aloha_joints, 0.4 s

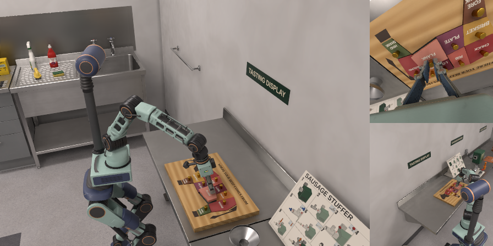R joints 61 33 21 81 -2 57 -41, 478 -404 77, 25 0 -97, 3 100 0, 15. Torso joints 266. Base. Camera 155 -1556 1142, 15 85 -50, 98 -19 -2
[1.066, 0.570, 0.371, 1.419, -0.031, 0.997, -0.721, 0.11, 0.266, 0.000, 0.000, 0.000]

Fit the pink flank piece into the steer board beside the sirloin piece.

[1.067, 0.577, 0.371, 1.416, -0.030, 0.998, -0.723, 0.06, 0.266, 0.000, 0.000, 0.000]
